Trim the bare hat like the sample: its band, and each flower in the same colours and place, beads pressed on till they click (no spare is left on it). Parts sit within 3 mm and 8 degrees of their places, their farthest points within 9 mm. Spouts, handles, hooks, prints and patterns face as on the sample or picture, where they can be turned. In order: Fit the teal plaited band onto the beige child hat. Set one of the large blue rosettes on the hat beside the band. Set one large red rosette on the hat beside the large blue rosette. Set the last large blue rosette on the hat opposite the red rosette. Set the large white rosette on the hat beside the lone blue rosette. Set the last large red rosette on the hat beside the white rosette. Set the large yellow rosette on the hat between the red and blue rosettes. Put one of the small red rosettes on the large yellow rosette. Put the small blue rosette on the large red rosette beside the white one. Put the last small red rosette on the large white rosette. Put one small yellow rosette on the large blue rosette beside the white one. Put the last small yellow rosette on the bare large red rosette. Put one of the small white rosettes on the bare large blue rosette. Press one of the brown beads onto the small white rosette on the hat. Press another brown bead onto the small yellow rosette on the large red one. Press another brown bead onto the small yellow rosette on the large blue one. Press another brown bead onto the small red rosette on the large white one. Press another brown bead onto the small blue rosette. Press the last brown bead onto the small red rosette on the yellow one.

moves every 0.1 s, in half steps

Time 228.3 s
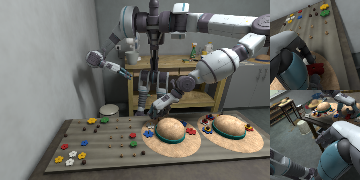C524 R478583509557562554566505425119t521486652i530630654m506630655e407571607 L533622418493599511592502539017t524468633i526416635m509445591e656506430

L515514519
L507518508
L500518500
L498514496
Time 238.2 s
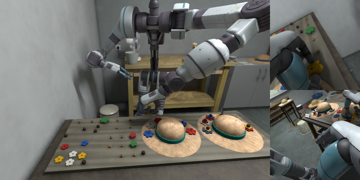C524 R478583509557562554566505425119t521486652i530630654m506630655e406571607 L518615420497599512600502508018t524469633i526415635m508446591e632488416

L560504502502518498500e579546536
L575504505502522498500e609580558
L594506503502528500500
L598516503502528500500
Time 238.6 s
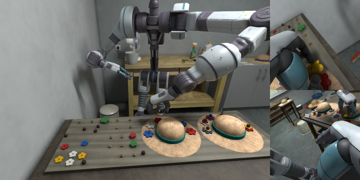C524 R478583509557562554565505425119t521486652i530630654m506630655e406571607 L530616420500599513600501496018t524468633i526415635m508446591e652500426

L580522502500524500500
L548520501500516500500
hold
L502504500
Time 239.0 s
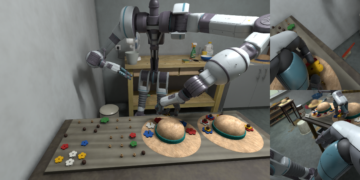C524 R478583509557562554566505425119t521486652i530630654m506630655e406571607 L545619420501599513598502481018t524468633i526415635m508446591e660505433

hold
hold
hold
L512504501
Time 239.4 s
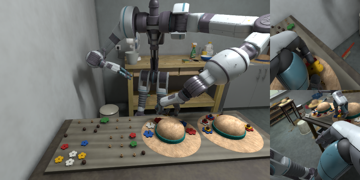C524 R478583509557562554566505425119t521486652i530630654m506630655e406571607 L545620421501599513598501481018t524468633i526415635m508446591e660505432

L524510504500498498500
L534514506e521498517
L532514506498498500500e519498517
L522516502e513502511
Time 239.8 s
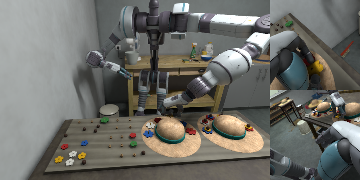C524 R478583509557562554566505425119t521486652i530630654m506630655e406571607 L550622421502599513598501482018t524468633i526415635m508446591e663505435

L512518501
L500518500
L496514498
L494510498
